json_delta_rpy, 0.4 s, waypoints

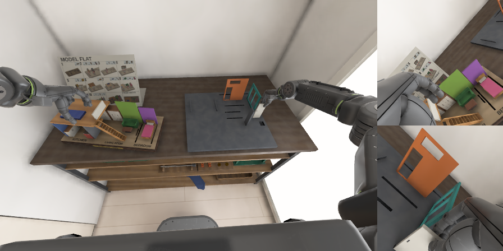R 651 -440 121, 0 0 -100, 100 1 0, 1, tips 12 32 105, 20 46 106, 5 46 105, -8 35 47, -19 35 43. L 442 311 329, 0 0 -100, -99 17 0, 60, tips 13 -3 105, 20 -75 105, 5 -75 105, -8 -33 56, -18 -33 50. Base. Camera 129 -5 640, 61 -3 -79, -6 -100 0

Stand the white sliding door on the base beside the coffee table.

{"right": {"position": {"x": -5.1, "y": 23.8, "z": 98.6}, "rotation": {"roll": -0.6, "pitch": 0.0, "yaw": 2.5}, "grip": 0.00, "thumb": {"thumb_x": 2.0, "thumb_y": 14.0, "thumb_z": -5.1}, "index": {"index_x": -1.7, "index_y": -7.8, "index_z": -3.0}, "middle": {"middle_x": -0.2, "middle_y": -5.7, "middle_z": -2.7}, "ring": {"ring_x": -0.1, "ring_y": -0.4, "ring_z": 0.4}, "little": {"little_x": 0.2, "little_y": 0.0, "little_z": -0.1}}, "left": {"position": {"x": -0.4, "y": 0.2, "z": 0.1}, "rotation": {"roll": -0.1, "pitch": 0.0, "yaw": 0.0}, "thumb": {"thumb_x": 0.2, "thumb_y": -0.4, "thumb_z": 0.0}, "index": {"index_x": 0.2, "index_y": 0.4, "index_z": -0.1}, "middle": {"middle_x": 0.0, "middle_y": 0.7, "middle_z": 0.3}, "ring": {"ring_x": 0.0, "ring_y": 0.0, "ring_z": 0.5}, "little": {"little_x": 0.3, "little_y": 0.3, "little_z": 0.6}}}
